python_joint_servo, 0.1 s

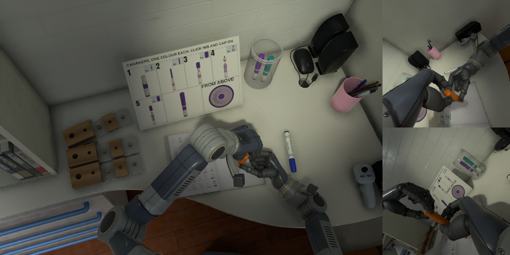R joints 63 1 -73 69 116 -50 -28, 463 29 99, 0 100 10, 100 0 0, 12, tips 16 33 124, 24 60 126, 6 60 125, -10 43 56, -22 42 51. L joints 36 42 -66 100 53 -77 -16, 464 34 155, 1 -3 -100, -50 86 -3, 10, tips 14 -34 125, 24 -59 126, 6 -58 125, -10 -43 56, -22 -41 51. Torso joints 581. Base. Camera 127 176 1132, 39 1 -92, 6 -100 1
right.servo_j([1.108, 0.023, -1.268, 1.206, 2.033, -0.875, -0.497])
right.gripper.move(0.012)
right.move_thumb(0.016, 0.033, 0.124)
right.move_index(0.024, 0.060, 0.126)
right.move_middle(0.006, 0.060, 0.125)
right.move_ring(-0.010, 0.043, 0.056)
right.move_little(-0.022, 0.042, 0.051)
left.servo_j([0.621, 0.738, -1.144, 1.750, 0.928, -1.336, -0.275])
left.gripper.move(0.010)
left.move_thumb(0.014, -0.034, 0.125)
left.move_index(0.024, -0.059, 0.126)
left.move_middle(0.006, -0.058, 0.125)
left.move_ring(-0.010, -0.043, 0.056)
left.move_little(-0.022, -0.041, 0.051)
torso.move(0.581)
base.move(0.000, 0.000, 0.000)

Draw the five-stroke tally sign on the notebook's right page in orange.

right.servo_j([1.107, 0.024, -1.269, 1.200, 2.033, -0.872, -0.501])
right.gripper.move(0.000)
right.move_thumb(0.016, 0.056, 0.115)
right.move_index(0.021, 0.047, 0.121)
right.move_middle(0.006, 0.050, 0.120)
right.move_ring(-0.011, 0.043, 0.056)
left.servo_j([0.616, 0.749, -1.136, 1.755, 0.936, -1.345, -0.266])
left.gripper.move(0.000)
left.move_thumb(0.018, -0.057, 0.116)
left.move_index(0.021, -0.043, 0.120)
left.move_middle(0.006, -0.050, 0.120)
